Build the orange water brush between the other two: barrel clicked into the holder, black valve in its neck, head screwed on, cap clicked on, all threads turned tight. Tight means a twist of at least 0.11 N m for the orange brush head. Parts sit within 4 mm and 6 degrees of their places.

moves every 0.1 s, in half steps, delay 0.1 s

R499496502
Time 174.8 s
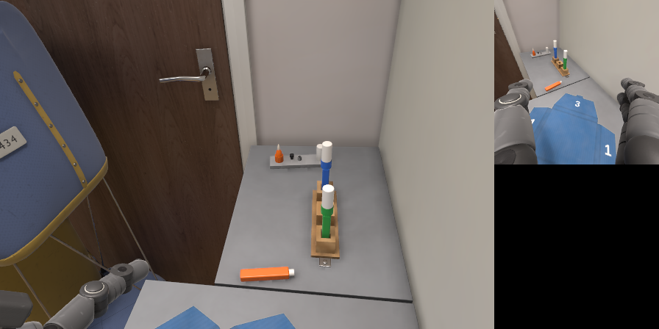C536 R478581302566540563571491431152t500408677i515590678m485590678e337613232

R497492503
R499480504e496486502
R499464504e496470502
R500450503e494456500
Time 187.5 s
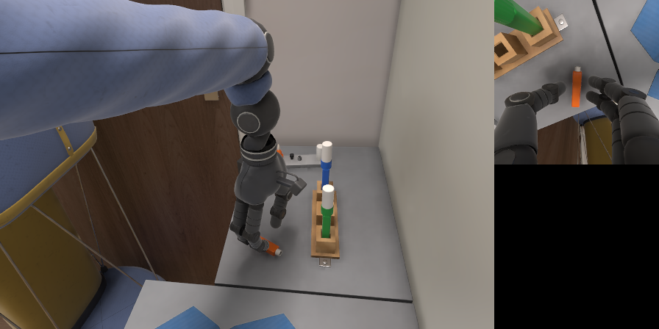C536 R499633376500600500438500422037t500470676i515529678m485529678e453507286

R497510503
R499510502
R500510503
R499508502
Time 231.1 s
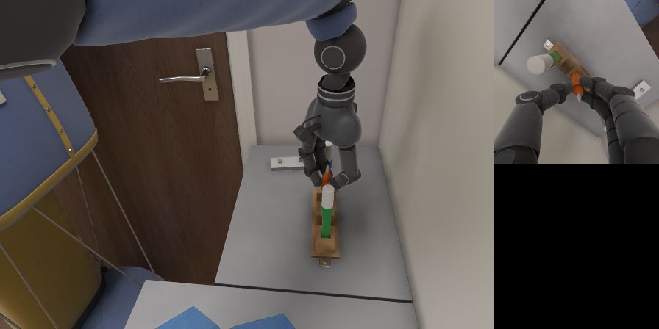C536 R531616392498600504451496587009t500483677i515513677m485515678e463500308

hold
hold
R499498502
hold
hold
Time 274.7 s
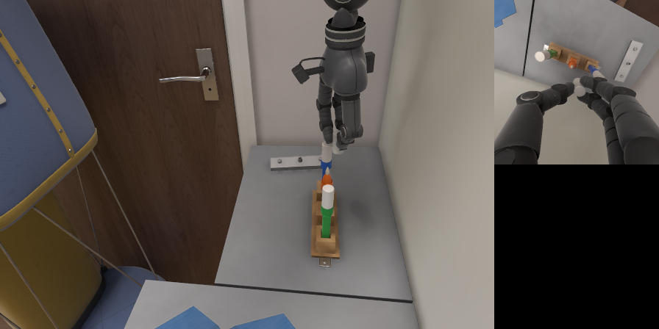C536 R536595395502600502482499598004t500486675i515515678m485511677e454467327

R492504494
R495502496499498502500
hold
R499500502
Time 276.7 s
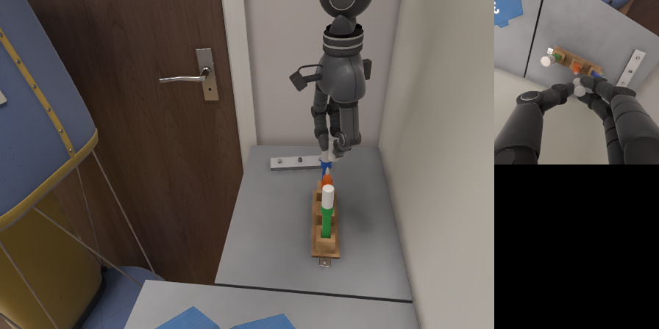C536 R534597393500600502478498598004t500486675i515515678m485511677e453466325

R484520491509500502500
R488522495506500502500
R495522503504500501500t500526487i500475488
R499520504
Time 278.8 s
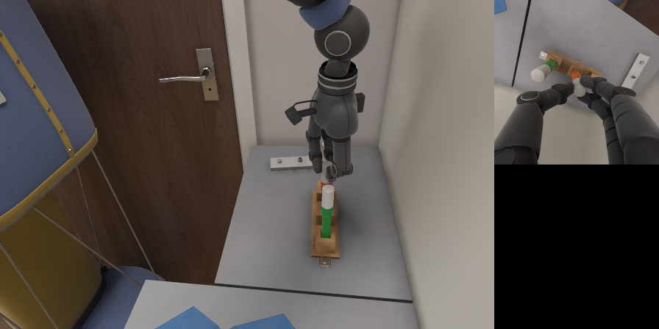C536 R531609391499600509478491597004t500486675i515515677m485511677e455474317

R497518503
R499522502
R499524502t500527485i500478490
R497526503
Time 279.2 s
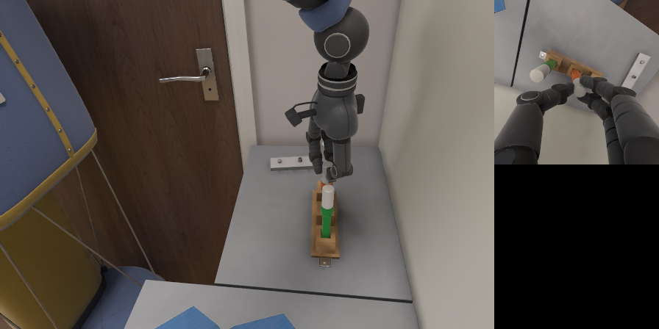C536 R531610391499600509478491597004t500486675i515514677m485511677e455475316

R496526502
R499498502
hold
hold
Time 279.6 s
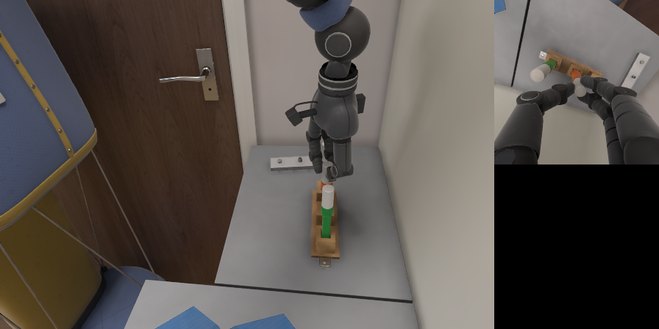C536 R532609391498600509478491597004t500487674i515515677m485512677e455476316

hold
hold
hold
R499498502
hold
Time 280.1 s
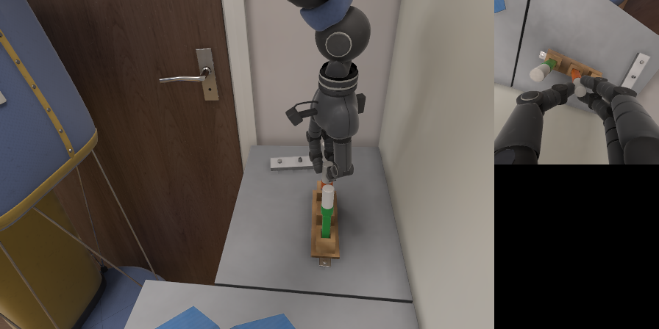C536 R532609391498600509478491597004t500487674i515515677m485512677e455475316

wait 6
Rt500520490i500482493m500482492
Rt500507497i500494498m500494498
Rt500499500i500501500m500501500
Rt500498500i500502500m500502500
Rt500497500i500503500m500503500
Rt500497500i500503500m500504500
Rt500492501i500506500m500510500
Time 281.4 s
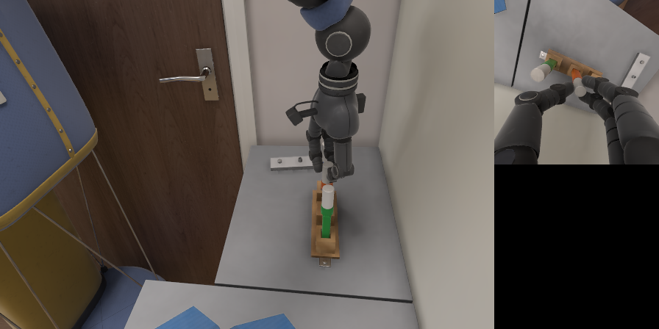C536 R532609391499600509478491597011t500483675i515519678m485515678e455475316

Ri500507500m500511500
Ri500507500m500511500
Ri500502501m500504501
R497496503t500499501i500499501m500499501
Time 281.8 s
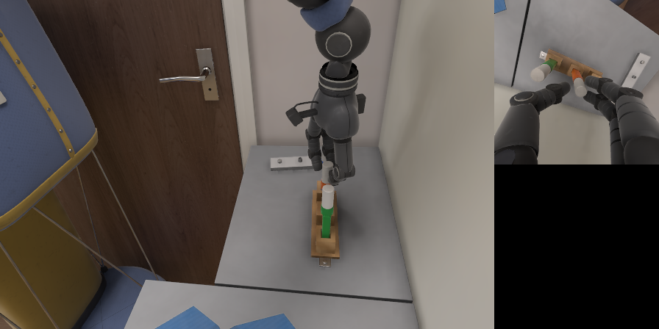C536 R532609391499600509478491597027t500476676i515526678m485526677e455475316

R497494503i500498500
R496488502
R497476500t500499500
R496464499
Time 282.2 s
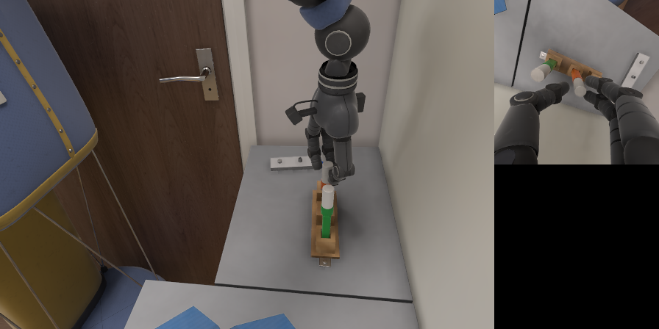C536 R531608391499600509478491597026t500476677i515524678m485524678e454474316

R492454501
R486446504
R478442505e479468500
R472444505
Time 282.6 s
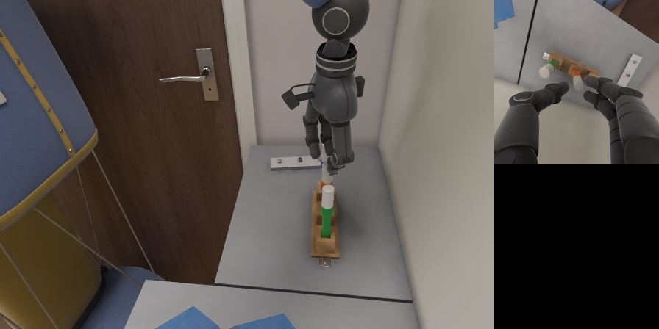C536 R530600391499600509478491597027t500475677i515524678m485524678e451470315

R472450505
R478462505
R486478504
R493488505
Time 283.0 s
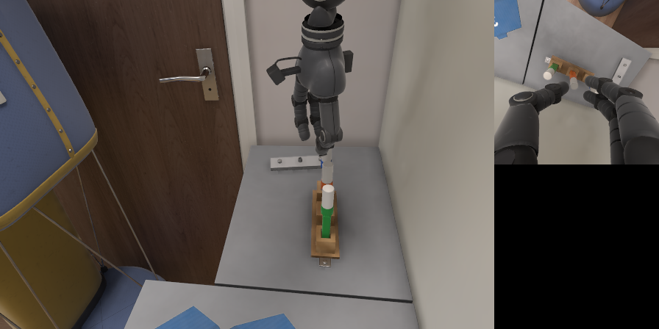C536 R525590391499600509478491597027t500475677i515524678m485524678e446464313

hold
hold
hold
hold
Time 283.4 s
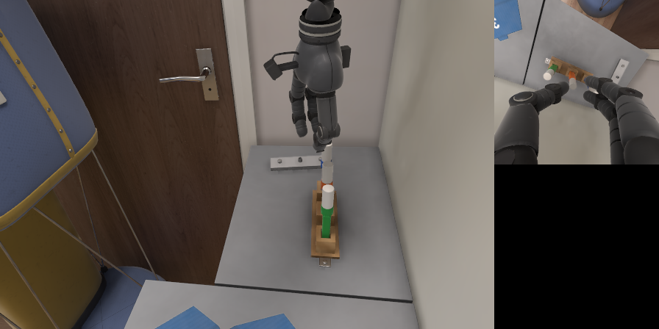C536 R524589391499600509478491597027t500475677i515524678m485524678e445463313

hold
hold
hold
hold
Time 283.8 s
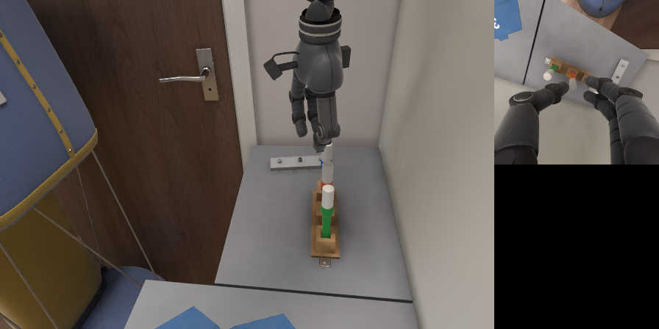C536 R524589391499600509478491597027t500475677i515524678m485524678e445463313

hold
hold
hold
hold
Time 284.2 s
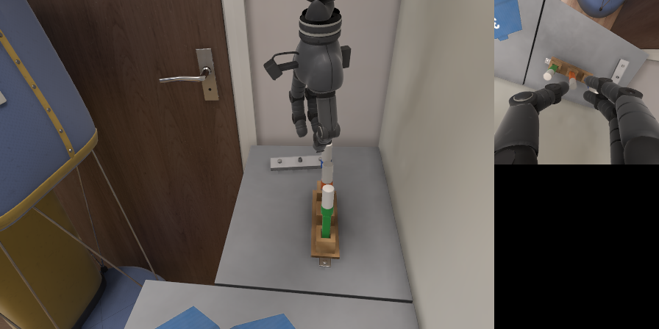C536 R524589391499600509478491597027t500475677i515524678m485524678e445463314

done
